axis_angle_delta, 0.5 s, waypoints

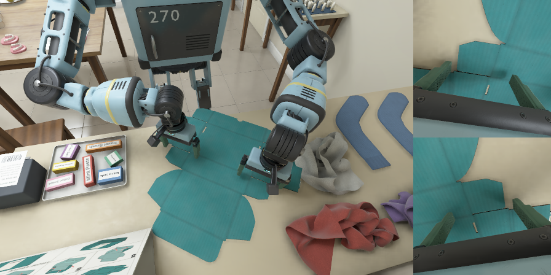R 404 -71 28, 4 6 -100, -61 -79 -7, 110. L 568 144 28, -5 -5 -100, -60 -80 7, 110. Base. Camera 805 -91 627, -57 16 -80, 23 97 2

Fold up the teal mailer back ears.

right position: 0.1 0.1 -1.1; rotation: 0.37 -0.61 0.70 0.6
left position: 0.1 0.0 -1.1; rotation: -0.13 -0.60 -0.79 0.7
base: 0.0 0.1 0.0
